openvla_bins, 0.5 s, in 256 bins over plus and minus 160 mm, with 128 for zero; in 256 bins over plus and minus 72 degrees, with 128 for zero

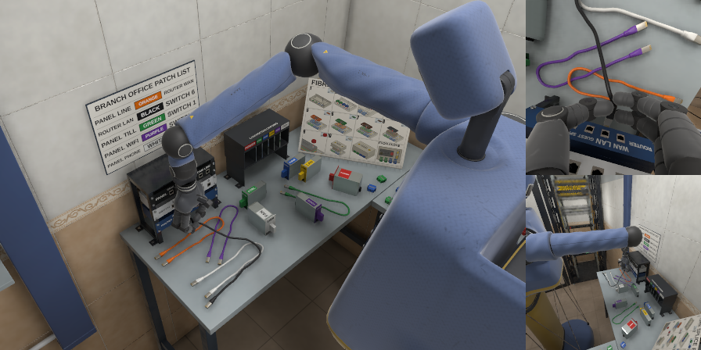R -224 159 1506, 2 69 72, -55 61 -57, 0, tips 0 -11 157, 15 8 159, -15 12 160. Base. Camera 1205, 1 -74 -67

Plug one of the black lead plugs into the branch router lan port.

121 124 133 127 127 129 0 128 128 128 128 128 128 128 128 128 128 128 128
